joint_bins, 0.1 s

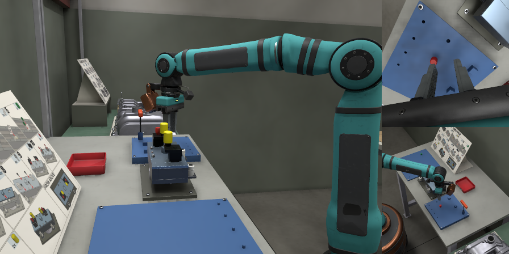R joints 27 0 98 0 82 -2, 593 -270 983, 0 -1 -100, 41 91 -1, 31. Camera 450 753 1241, 7 -97 -23, -100 -8 3

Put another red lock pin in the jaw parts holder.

122 126 125 128 133 134 71
